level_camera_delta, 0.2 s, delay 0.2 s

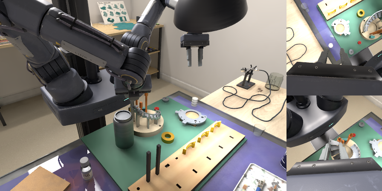R -40 335 576, -9 74 66, 99 -1 13, 27. L 223 289 761, 4 91 -42, -100 0 -9, 35. Base. Camera 488, 0 51 86, 100 0 0

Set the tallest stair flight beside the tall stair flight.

R500503500500500500499 L500500500 B500500500
